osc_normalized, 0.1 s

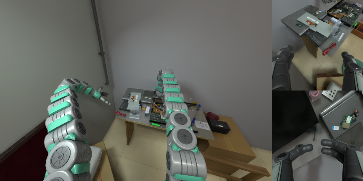R 795 -522 74, 9 5 -99, 88 47 11, 18, tips 0 -19 130, 12 16 131, -12 16 131. L 807 -12 161, 7 -70 -71, -99 -10 0, 126, tips 0 75 145, 12 -74 147, -12 -74 147. Camera 34 -28 750, 79 -26 -56, -32 -95 0

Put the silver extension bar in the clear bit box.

[0.004, 0.001, -0.037, 0.000, 0.000, 0.000, 0.76, 0.000, 0.000, 0.000, 0.000, 0.000, 0.000, 0.000, 0.000, 0.000, 0.000, 0.000, 0.000, 0.000, 0.000, 0.000, -1.00, 0.000, 0.000, 0.000, 0.000, 0.000, 0.000, 0.000, 0.000, 0.000]
